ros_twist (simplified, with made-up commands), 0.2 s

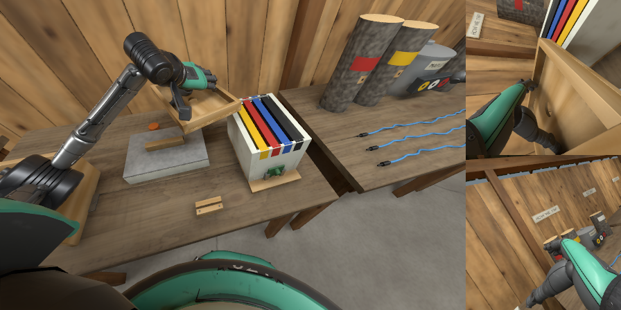R 447 -319 400, 65 74 -20, 75 -57 34, 96, tips 15 -12 123, 21 106 124, 4 106 125, -13 107 122, -28 104 102. L 531 227 227, 42 49 -76, -73 68 4, 96, tips 17 15 119, 21 -128 109, 4 -127 111, -12 -129 107, -30 -122 87. Base. Head 10 47. Camera 109 14 495, 61 12 -78, 17 -99 -1

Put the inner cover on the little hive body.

right_twist: {linear: {x: 0.000, y: 0.000, z: 0.000}, angular: {x: 0.00, y: 0.00, z: 0.00}}
right_gripper: {position: 0.096}
right_thumb: {thumb_x: 0.000, thumb_y: 0.000, thumb_z: 0.000}
right_index: {index_x: 0.000, index_y: 0.000, index_z: 0.000}
right_middle: {middle_x: 0.000, middle_y: 0.000, middle_z: 0.000}
right_ring: {ring_x: 0.000, ring_y: 0.000, ring_z: 0.000}
right_little: {little_x: 0.000, little_y: 0.000, little_z: 0.000}
left_twist: {linear: {x: 0.006, y: -0.261, z: -0.011}, angular: {x: -0.03, y: 0.00, z: -0.52}}
left_gripper: {position: 0.096}
left_thumb: {thumb_x: 0.000, thumb_y: 0.000, thumb_z: 0.000}
left_index: {index_x: 0.000, index_y: 0.000, index_z: 0.000}
left_middle: {middle_x: 0.000, middle_y: 0.000, middle_z: 0.000}
left_ring: {ring_x: 0.000, ring_y: 0.000, ring_z: 0.000}
left_little: {little_x: 0.000, little_y: 0.000, little_z: 0.000}
cmd_vel: {linear: {x: 0.000, y: 0.000}, angular: {z: 0.00}}
head: {pan: 0.00, tilt: 0.00}
